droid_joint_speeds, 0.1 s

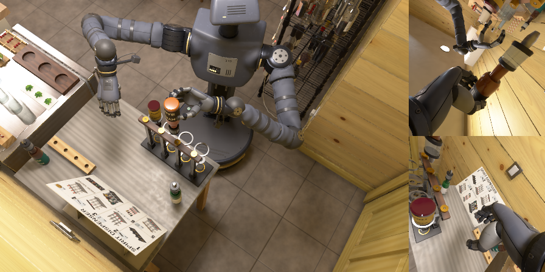R joints 127 80 -91 117 97 -84 24, 440 -340 343, 0 0 -100, 97 25 0, 58, tips 15 10 124, 21 83 125, 4 83 125, -12 83 122, -28 86 109. L joints 73 24 -51 118 49 -24 -69, 494 -99 498, 78 -52 35, 55 83 0, 41, tips 16 -19 124, 21 -75 125, 4 -75 125, -12 -72 121, -28 -71 109. Torso joints 620. Base. Camera 997 78 1463, -42 -6 -91, -23 97 4

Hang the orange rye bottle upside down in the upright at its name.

[0.01, -0.01, 0.00, 0.01, 0.00, -0.01, 0.02, 0.40, 0.000, 0.000, 0.000, 0.000, 0.000, 0.000, 0.000, 0.000, 0.000, 0.000, 0.000, 0.000, 0.000, 0.000, 0.000, 0.00, 0.02, 0.01, 0.02, 0.00, 0.00, 0.00, 0.73, 0.000, 0.000, 0.000, 0.000, 0.000, 0.000, 0.000, 0.000, 0.000, 0.000, 0.000, 0.000, 0.000, 0.000, 0.000, 0.000, -0.224, -0.001, 0.14]
